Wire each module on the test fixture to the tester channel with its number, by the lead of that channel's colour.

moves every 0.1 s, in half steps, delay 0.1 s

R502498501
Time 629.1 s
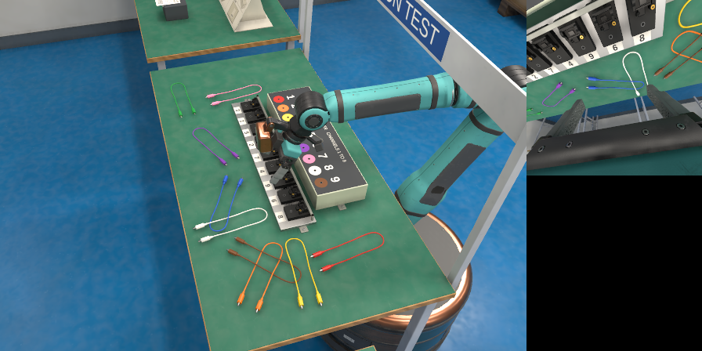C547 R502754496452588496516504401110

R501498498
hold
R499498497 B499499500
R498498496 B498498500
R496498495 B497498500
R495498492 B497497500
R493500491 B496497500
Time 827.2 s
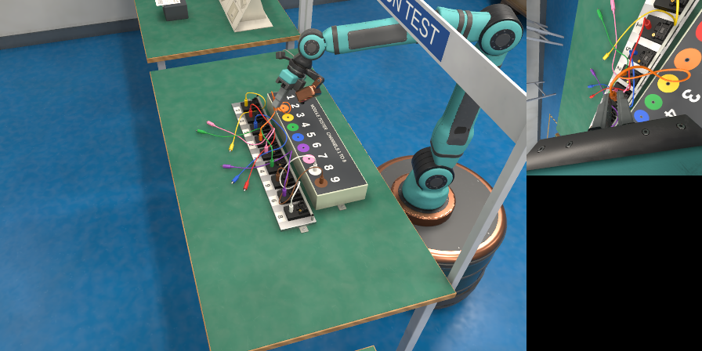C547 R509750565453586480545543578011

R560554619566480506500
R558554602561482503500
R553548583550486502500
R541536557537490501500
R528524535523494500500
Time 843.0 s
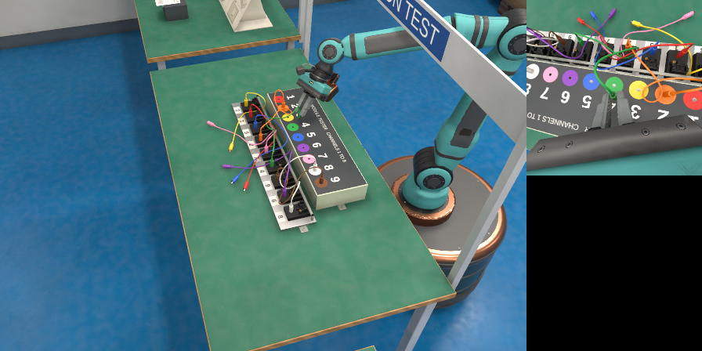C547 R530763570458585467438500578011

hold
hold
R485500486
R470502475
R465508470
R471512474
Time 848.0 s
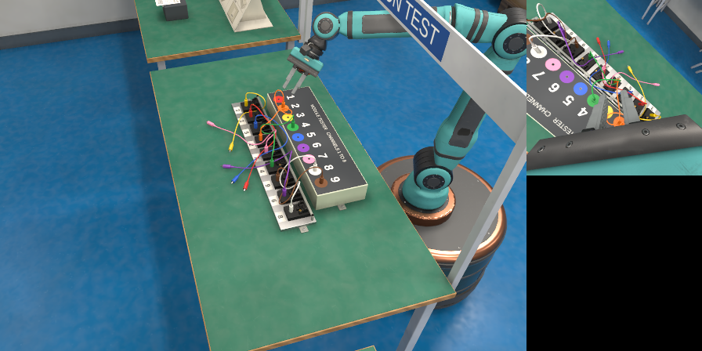C547 R517738570449578463414458530023

R430484477537440543500
R429488479538442541500
R430490477540442542500
R430496477540444542500
R432500478543444542500
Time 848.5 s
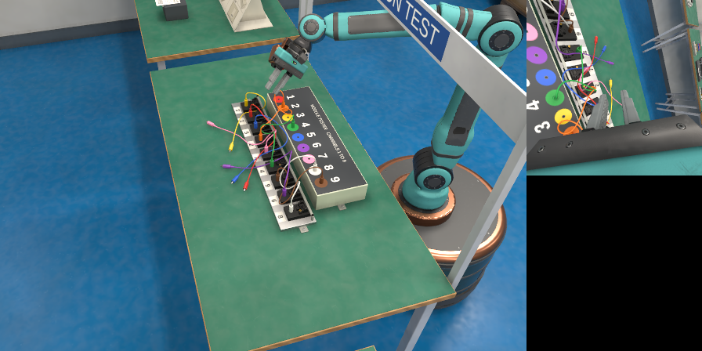C547 R503736566443572461428433481023

R435508480544444540500
R440516480546442536500
R444522481548442533500
R447530483550442530500
R453538486550442525500
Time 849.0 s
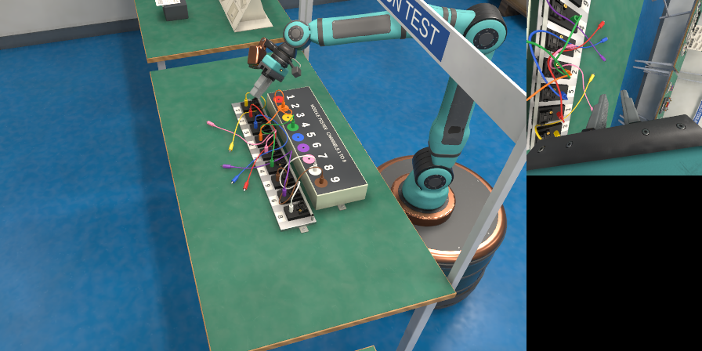C547 R490739562441570460462432437023

R458546489550440522500
R462552489552438519500
R466560491552438514500
R470566492549436511500
R474568494549436508500
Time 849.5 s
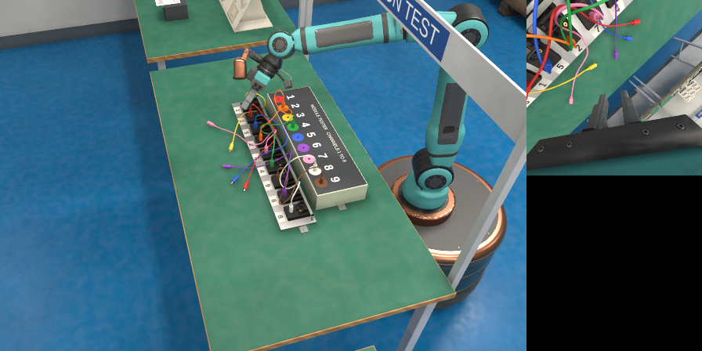C547 R482748560447576462499455411023

R475568495546434504500
R479566497546432501500
R479562497545432499500
R481558496543430495500
R483556497539430493500
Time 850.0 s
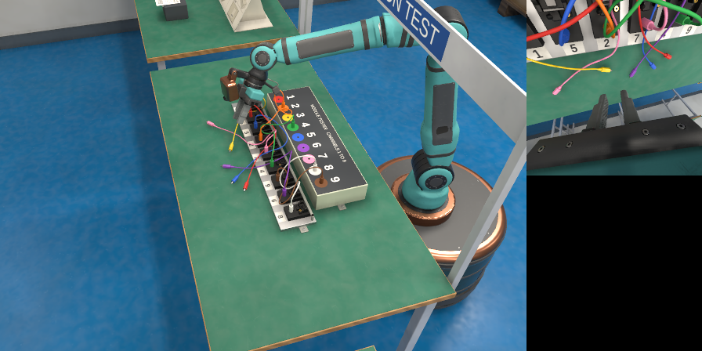C547 R476763558463587468547488413023

R483552497537430489500
R485550498533432487500
R489540498529438487500
R491532499524446486500
R496522500516462489500
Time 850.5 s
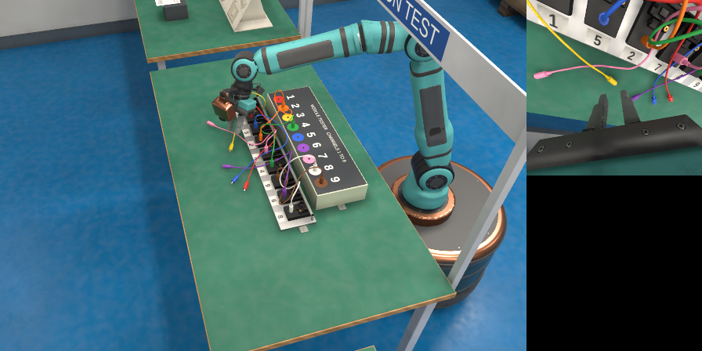C547 R472773558483596477582501442023

R498512499510476492500
R501506498505486496500
R501502498504492498500
hold
hold
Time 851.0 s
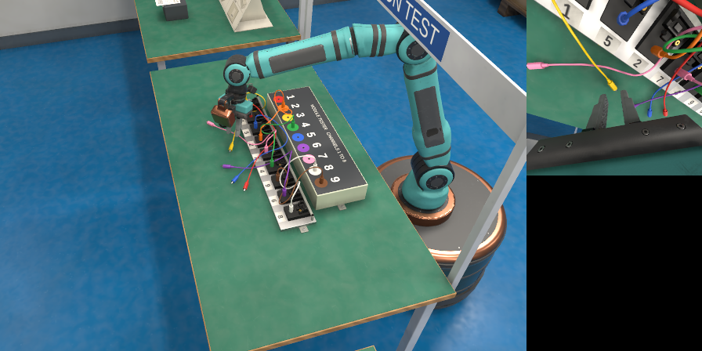C547 R472776558490598481590500456023

hold
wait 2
R500498500497496501500
R500500500493492500500
R499504497485484502500
R498510496477476503500
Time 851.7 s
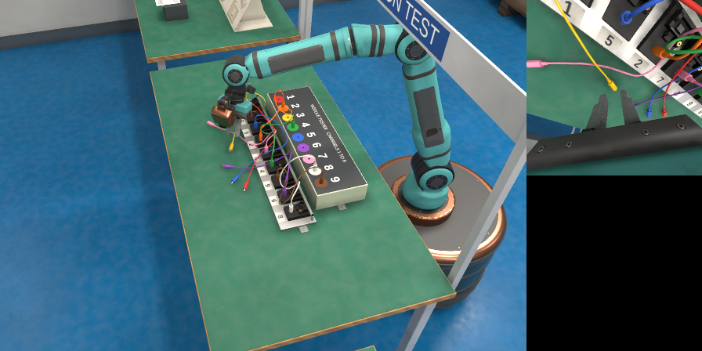C547 R471776558491597479591499458023

R496516495471470506500
R496522495467466508500
R494528494464466509500
R496534495465466512500
R496542495471472510500
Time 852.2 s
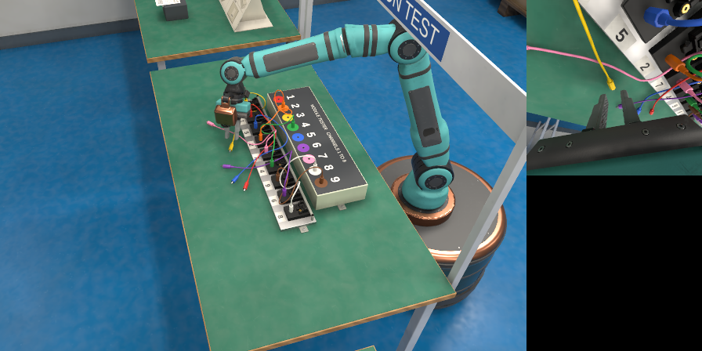C547 R470781557494591458598497479023

R499546495476478509500
R499538497485486505500
R499528497491492504500
R501516498
R501508498499500502476
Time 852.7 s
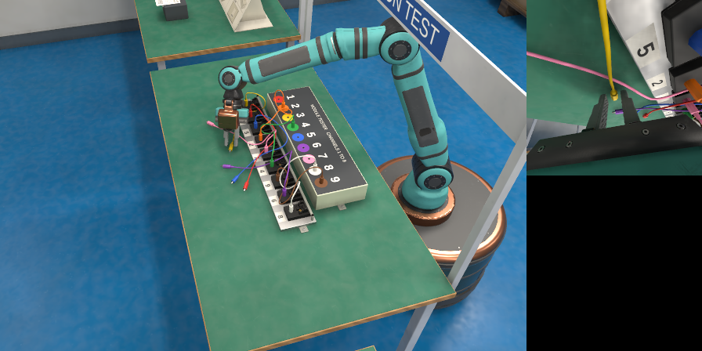C547 R470789556495584446600500492023

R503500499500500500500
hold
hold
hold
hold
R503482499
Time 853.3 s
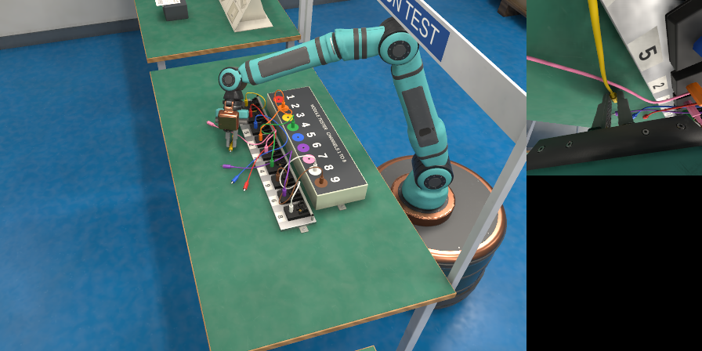C547 R470790557495584446600500492011

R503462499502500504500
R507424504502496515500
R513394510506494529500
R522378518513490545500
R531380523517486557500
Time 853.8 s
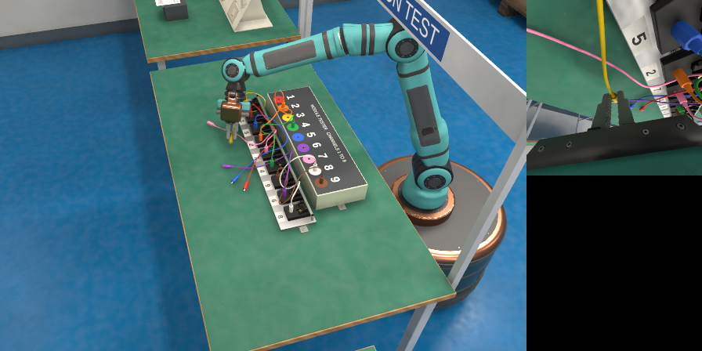C547 R470778558489584447599509494012

R540390523525482564500
R547396523530480564500
R556400524537480564500
R561400522541480559500
R568406522546480555500
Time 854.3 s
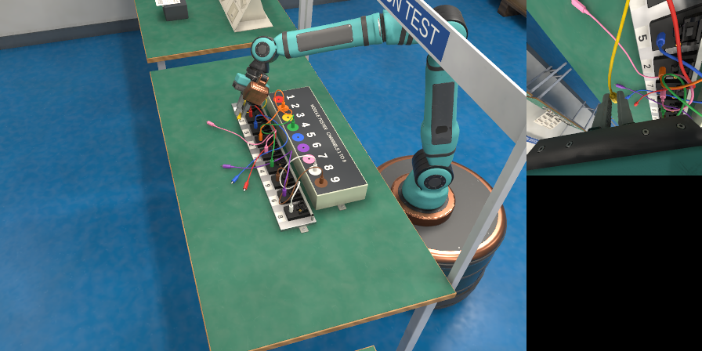C547 R479757562459582459586549512011

R576412522552478549500
R585424522557476541500
R591434524562476532500
R594450526567476521500
R599468526568476510500
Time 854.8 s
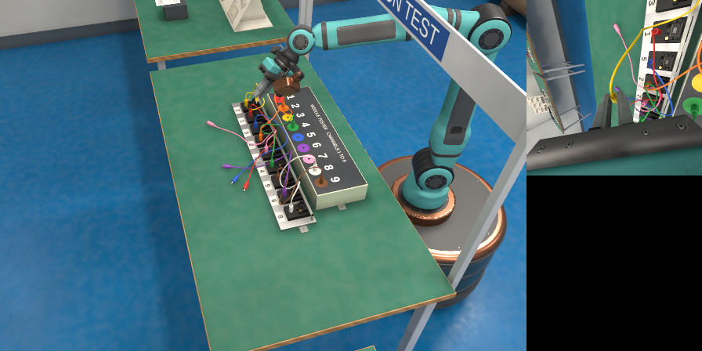C547 R495741567439577481564562546011

R600498527571476498500
R602528528570476488500
R600566527568478480500
R596594527564480475500
R583606524553484473500
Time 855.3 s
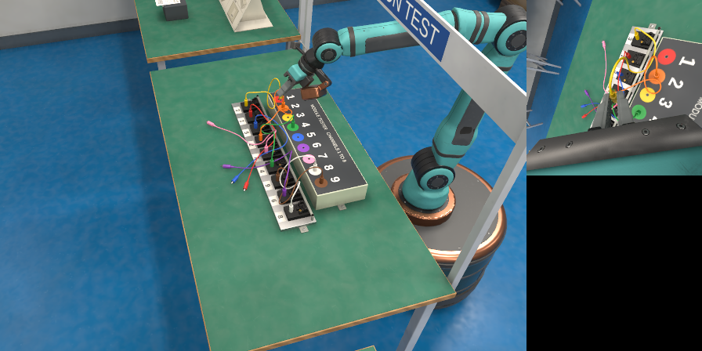C547 R514745572443582509554529579011

R568602519542488476500
R546578513527492481500
R530550508517494487500
R519528504
R511516502505498496500
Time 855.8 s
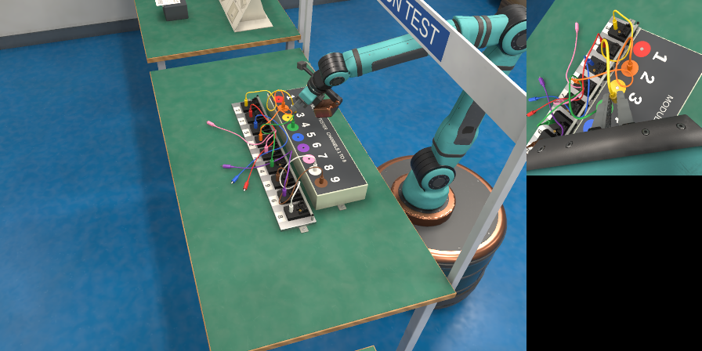C547 R525762575453585525550502587011

hold
hold
hold
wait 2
R483500513
R465502524
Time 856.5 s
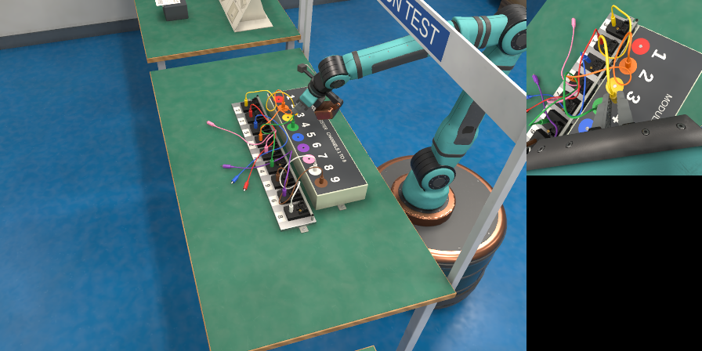C547 R526764575454585526549500587011

R457508526
R463512523500502500500
R478514513
R490514508
R498514503
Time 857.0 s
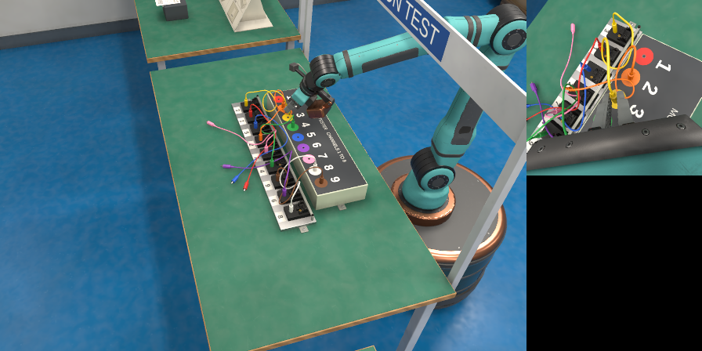C547 R519766579454585526550500587011

R502512501
R502512501
R503512499
R506510497
R513508494
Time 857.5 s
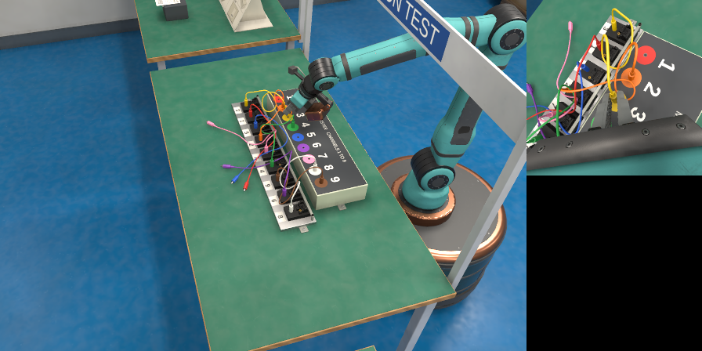C547 R519769580454585526550500587011

R514510492
R514514492
R510520494
R506522497
R504520498
